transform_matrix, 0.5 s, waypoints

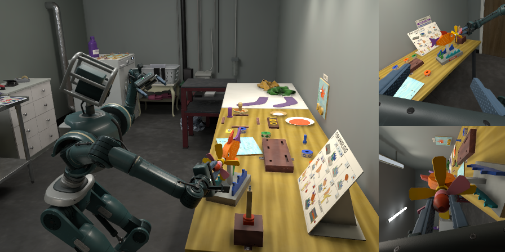R 591 -259 178, 30 95 0, 26 -8 -96, 26. L 253 327 341, 69 -67 -27, -71 -55 -44, 110. Base. Camera 642 -1354 709, -12 94 -32, 99 12 -3
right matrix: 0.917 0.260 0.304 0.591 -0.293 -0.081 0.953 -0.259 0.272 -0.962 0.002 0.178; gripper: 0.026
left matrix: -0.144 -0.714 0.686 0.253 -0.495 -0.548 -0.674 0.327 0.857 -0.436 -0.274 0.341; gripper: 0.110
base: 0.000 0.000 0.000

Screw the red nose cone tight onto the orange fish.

right matrix: 0.915 0.257 0.312 0.592 -0.302 -0.079 0.950 -0.260 0.269 -0.963 0.005 0.178; gripper: 0.045
